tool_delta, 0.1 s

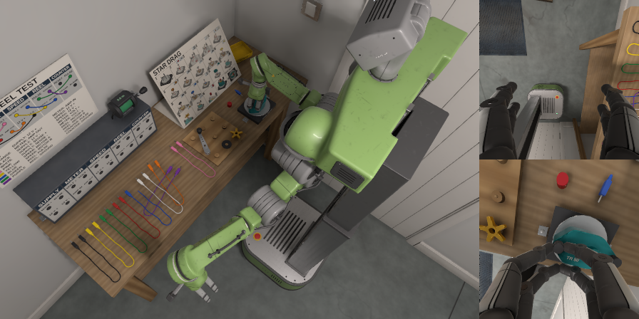R 127 1227 925, 0 100 0, 35 0 94, 12, tips 19 -15 146, 18 13 146, -18 6 143, -18 -5 143. L -94 1119 165, 0 100 1, -79 -1 62, 126, tips 18 74 147, 18 -74 147, -18 -74 147, -18 74 147. Base. Camera 1309, 4 88 47, 100 -4 0

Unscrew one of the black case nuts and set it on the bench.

R500501500500500491499t500500499i500501500m500501500r500499500 L500500500 B500500500
